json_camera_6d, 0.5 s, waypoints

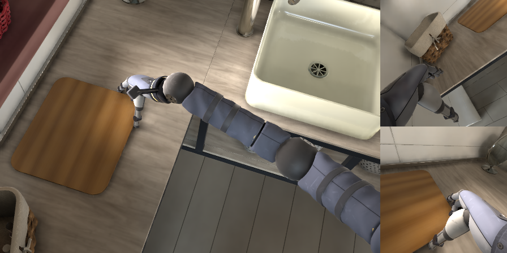R -169 -55 1137, -43 59 68, -45 -80 41, 74, tips 14 -14 122, 14 107 123, 6 44 74, -10 40 66, -22 39 60. L -101 361 804, -6 48 87, 94 32 -11, 96, tips 15 12 123, 21 -106 124, 4 -106 125, -13 -107 122, -28 -104 102. Camera 1821, 6 -48 -87
{"right": {"position": [-0.169, -0.055, 1.137], "rotation": [-0.784, 0.125, -0.608, -0.446, -0.796, 0.411], "gripper": 0.074, "thumb": [0.014, -0.014, 0.122], "index": [0.014, 0.107, 0.123], "middle": [0.006, 0.044, 0.074], "ring": [-0.010, 0.040, 0.066], "little": [-0.022, 0.039, 0.060]}, "left": {"position": [-0.101, 0.361, 0.804], "rotation": [0.332, -0.816, 0.474, 0.941, 0.321, -0.107], "gripper": 0.096, "thumb": [0.015, 0.012, 0.123], "index": [0.021, -0.106, 0.124], "middle": [0.004, -0.106, 0.125], "ring": [-0.013, -0.107, 0.122], "little": [-0.028, -0.104, 0.102]}}

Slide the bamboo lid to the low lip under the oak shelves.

{"right": {"position": [-0.191, -0.040, 1.127], "rotation": [-0.786, 0.121, -0.606, -0.440, -0.798, 0.412], "gripper": 0.070, "thumb": [0.015, -0.012, 0.123], "index": [0.016, 0.105, 0.124], "middle": [0.006, 0.043, 0.075], "ring": [-0.010, 0.040, 0.066], "little": [-0.021, 0.039, 0.059]}, "left": {"position": [-0.101, 0.361, 0.804], "rotation": [0.332, -0.816, 0.473, 0.941, 0.321, -0.108], "gripper": 0.096, "thumb": [0.015, 0.012, 0.123], "index": [0.021, -0.106, 0.124], "middle": [0.004, -0.106, 0.125], "ring": [-0.013, -0.107, 0.122], "little": [-0.028, -0.104, 0.102]}}
